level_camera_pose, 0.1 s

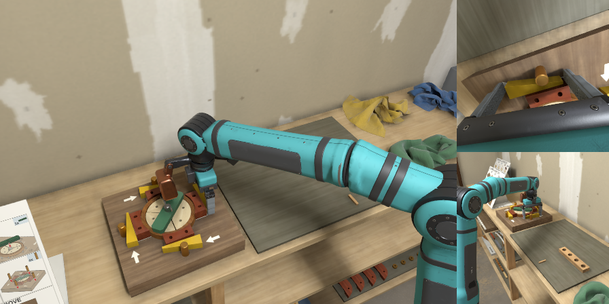R -75 785 697, 0 100 0, 33 0 -94, 110. Camera 1710, -1 67 75, 100 1 0
R481696424500600500533500406110

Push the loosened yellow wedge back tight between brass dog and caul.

R481696424500600500533501406070
